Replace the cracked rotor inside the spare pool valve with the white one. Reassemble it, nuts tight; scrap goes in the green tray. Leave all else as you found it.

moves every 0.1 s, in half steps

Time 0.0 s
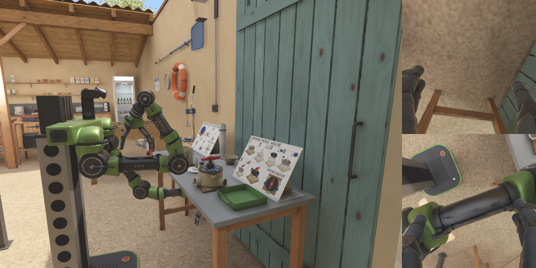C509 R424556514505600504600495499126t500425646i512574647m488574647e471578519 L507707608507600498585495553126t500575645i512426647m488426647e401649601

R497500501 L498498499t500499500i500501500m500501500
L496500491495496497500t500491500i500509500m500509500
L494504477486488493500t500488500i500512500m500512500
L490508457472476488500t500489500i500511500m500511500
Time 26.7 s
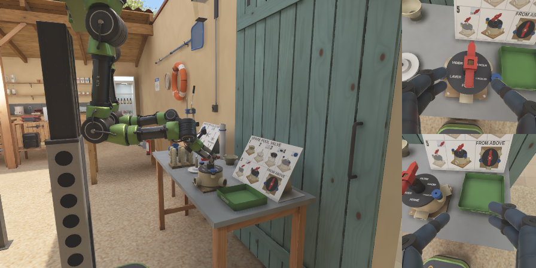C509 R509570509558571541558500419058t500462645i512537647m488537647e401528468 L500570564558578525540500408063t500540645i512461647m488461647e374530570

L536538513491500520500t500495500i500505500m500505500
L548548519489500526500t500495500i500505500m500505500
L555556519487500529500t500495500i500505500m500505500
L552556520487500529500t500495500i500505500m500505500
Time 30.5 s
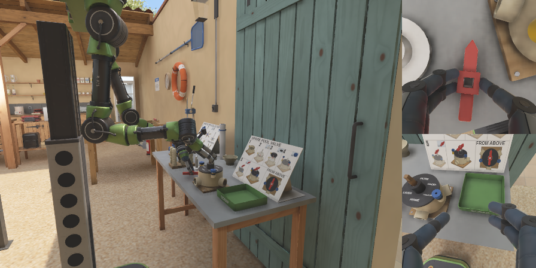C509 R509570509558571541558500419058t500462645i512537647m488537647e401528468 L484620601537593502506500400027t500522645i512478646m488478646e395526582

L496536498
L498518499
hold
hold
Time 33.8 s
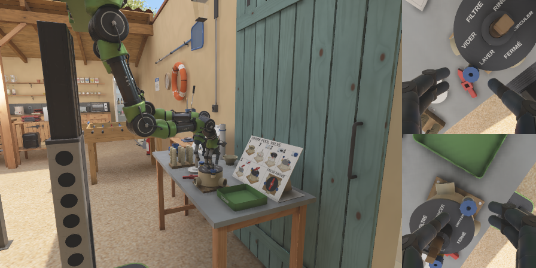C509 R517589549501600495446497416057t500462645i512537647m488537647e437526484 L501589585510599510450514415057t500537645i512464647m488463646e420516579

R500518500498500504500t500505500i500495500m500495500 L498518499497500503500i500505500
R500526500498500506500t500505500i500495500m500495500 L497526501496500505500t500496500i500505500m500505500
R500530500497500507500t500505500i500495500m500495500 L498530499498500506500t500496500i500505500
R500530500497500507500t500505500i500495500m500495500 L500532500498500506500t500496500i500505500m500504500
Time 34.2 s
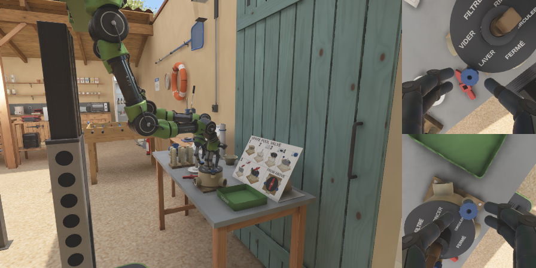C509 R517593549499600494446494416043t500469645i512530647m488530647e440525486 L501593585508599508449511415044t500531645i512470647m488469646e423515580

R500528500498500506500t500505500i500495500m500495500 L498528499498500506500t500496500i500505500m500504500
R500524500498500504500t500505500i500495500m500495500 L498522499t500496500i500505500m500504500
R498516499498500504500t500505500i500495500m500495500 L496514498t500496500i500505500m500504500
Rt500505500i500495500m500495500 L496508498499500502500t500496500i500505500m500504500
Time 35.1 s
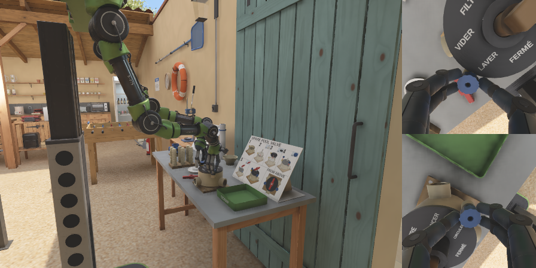C509 R518598549495600492446491416025t500478646i512519647m488521647e442524488 L501598585505600507449508414025t500522645i512481647m488479646e427511581

Rt500518493i500489495m500488495 Lt500497500i500504499m500502500
Rt500523490i500484494m500483493 Lt500489496i500511497m500507497
Lt500484494i500514496m500510496
R496498498501496498500m500483494 L496498498500498500500i500512496
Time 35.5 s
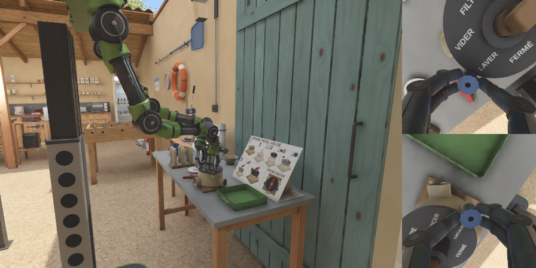C509 R518598549495600492446491416021t500481645i512518646m488520646e442524488 L501598585505600507449508414022t500520645i512482647m488480646e427512581

R496498498501474498500t500520492 L498498499500486500500i500513496m500510497
R496498500500446500500 L498498499500472500500
R494498498500408500500 L498498499500450500500m500511497
R494498498500378500500 L498498499501434498500
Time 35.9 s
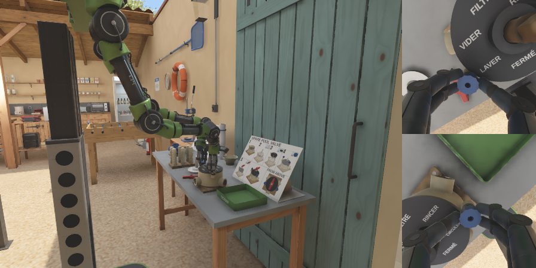C509 R518598549498600491477490403021t500480645i512518646m488519646e444523488 L501598585503600508466508406022t500520645i512483647m488481646e426513581

R494498498502356501500 L498498499501424498500t500485494m500511496
R494498498502348501500 L498498499500418500500t500482493i500514495m500513496
R494496498501344503500 L500498500500416500500t500480492i500516494m500514495
R495496496501344503500 L500498500500416500500t500480491i500517493m500515494
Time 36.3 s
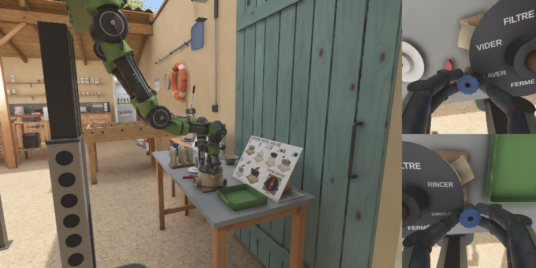C509 R517598549506599492559490420021t500480645i512518646m488519646e452519492 L502598585499600509511509401021t500520645i512483647m488481646e419517580

R498496495501344503500 L500498500501418498500
R498496495501344503500 L498498499501418498500
R498496495499344502500 L498498499501416498500
R501496494499344502500 L500498500500416500500
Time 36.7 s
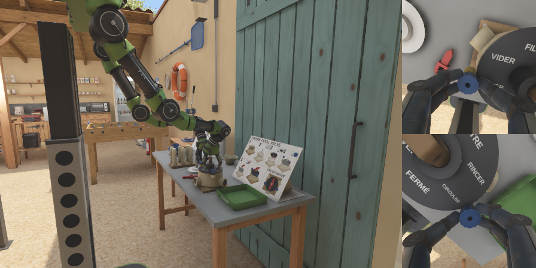C509 R517598549510599500599490496021t500480645i512518646m488519646e461512500 L502598586495600508556509418021t500520644i512483646m488481646e413520578

R501496494497344501500 L500498500498416499500
R502496494497344501500 L500498500501418498500
R502496494497344501500 L499498497501418498500
R504496495497348501500 L499498497501420498500
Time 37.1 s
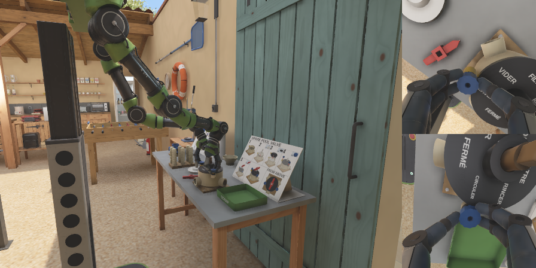C509 R517598548506600508566490575021t500480645i512518646m488519646e463508506 L502598586492600505587509452021t500520644i512483646m488481646e408523577

R503496497497368501500 L501498498501430498500
R503496497496396498500 L501496498501446498500
R502496496499434497500 L501496498501466498500
R501496498499466497500
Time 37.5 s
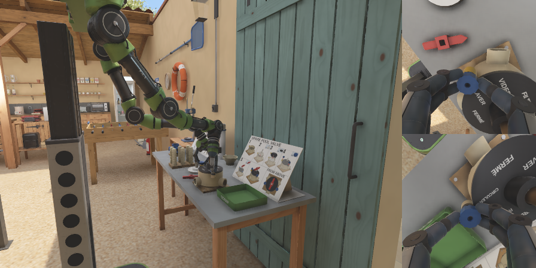C509 R517598548501600509516491598021t500480645i512518646m488519646e459511506 L502598586492600502598508480021t500519644i512483646m488481646e405524575

hold
hold
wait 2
Rt500511496i500493497m500492497 Lt500490497i500509498m500508498
R501496498500506500500t500501500i500499500m500499500 L500498496500506500500t500500501i500501500m500501500
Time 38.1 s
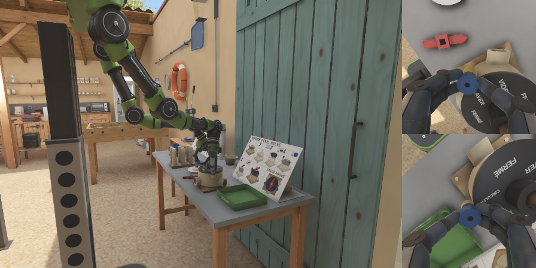C509 R517598548501600509513491599021t500480645i512518646m488519646e458511506 L502598586492600502598508482021t500520644i512482647m488480646e405524575

R501496498500526500500t500499500i500501500m500501500 L500498496500526500500t500502500i500499500m500499500
R500498500500552500500t500497500i500502500m500502500 L499498497502552501500t500502500i500498500m500498500
R498498499501588498500t500497500i500504500m500503500 L497500497502588501500t500503499i500497499m500497499
R498498499501618498500t500495500i500507500m500505500 L497500497500618500500t500505500i500493499m500495500
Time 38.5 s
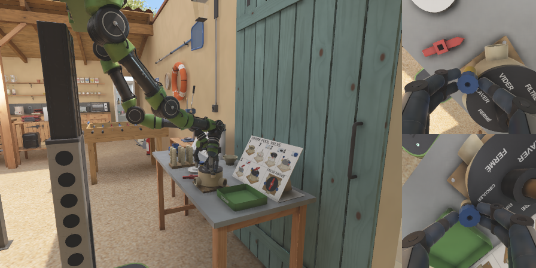C509 R517598548504600509537491592028t500476645i512521646m488521647e461509507 L502598586492600505590509458027t500523645i512479647m488478646e406523576

R494498498500640500500t500495500m500505500 L497498497498640499500t500506500
R496496500499650502500t500497500 L499496497498650499500t500503501i500496500
R494498499499654502500 L497496497498654499500t500502501
R496498500501654503500 L497496497497656501500
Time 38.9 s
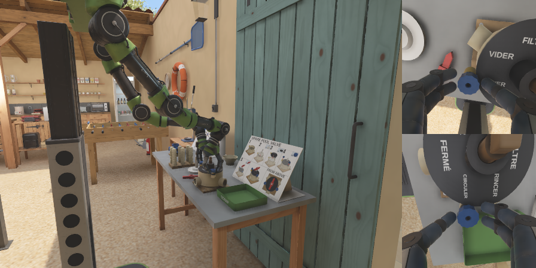C509 R518598549510599503593490535037t500472645i512526647m488526647e464508505 L502598586498599510530510405036t500527645i512474646m488474646e415519579

R496498500502654501500 L494498498497656501500
R497498501502654501500 L494498498497654501500
R496498500502656501500 L494498498499654502500t500501500
R497498501502656501500 L494498499499654502500
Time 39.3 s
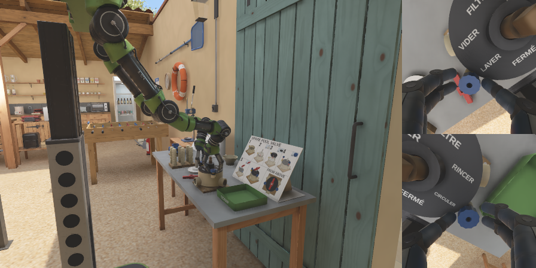C509 R518598549508599494586490450037t500472645i512527647m488526647e459515497 L501598586507600507445510417037t500528645i512474646m488474646e427512581

R497498501503656499500 L496496500499654502500
R498498499503654499500 L496496500501654503500t500499500
R498498499503654499500 L496496500501656503500t500499500
R500498500502652496500 L496496500501652503500
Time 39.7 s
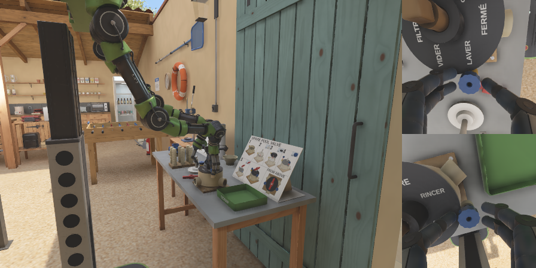C509 R517598549500599490514490402037t500472645i512527647m488526647e449521490 L501599586510600500401509491037t500528645i512474646m488474646e434507578

R499498502502632496500 L497496501502634501500
R501498503502606496500 L497496501502606501500
R501498503502568496500 L497498501502568501500
hold
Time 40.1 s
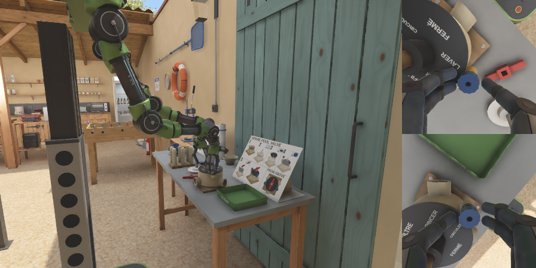C509 R518598549495600492451490413037t500472645i512527647m488526647e443524488 L501598586507600494416509554037t500528645i512474646m488474646e432509574

hold
hold
L498498499
R496498498
